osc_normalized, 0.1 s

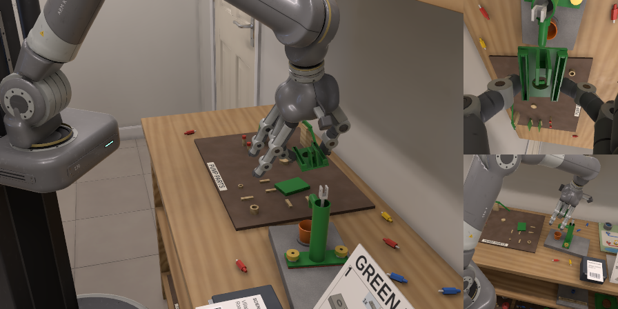R 658 53 250, 1 30 -95, -87 -47 -16, 44, tips 0 -35 175, 30 106 172, 0 33 177, -30 102 173. Camera 818 -793 675, -31 83 -46, 94 35 0

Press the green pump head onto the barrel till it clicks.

[0.052, -0.098, 0.020, -0.038, 0.056, -0.019, 0.61, 0.000, 0.000, 0.000, 0.000, 0.000, 0.000, 0.000, 0.000, 0.000, 0.000, 0.000, 0.000]
